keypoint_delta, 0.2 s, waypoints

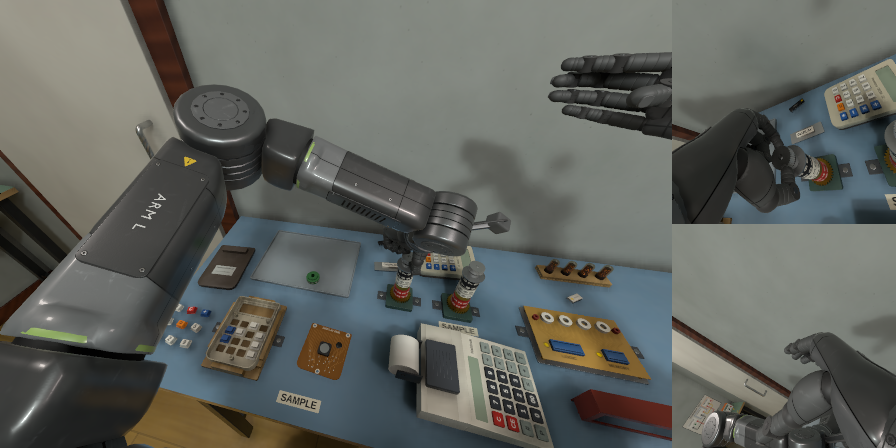R 262 64 283, -99 3 17, 17 1 99, 96, tips 15 -12 123, 21 106 124, 4 106 125, -13 107 122, -28 104 102. L 145 424 365, 0 100 -1, 12 -1 -99, 13, tips 17 -26 107, 17 -66 108, 7 -43 65, -10 -41 58, -21 -40 53. Camera 568, -1 65 76, 100 2 0

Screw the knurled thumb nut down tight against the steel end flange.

R501500500499500501499500501 L502500502482500517516500481t502480491i504520489m500499498r499499498l500500499
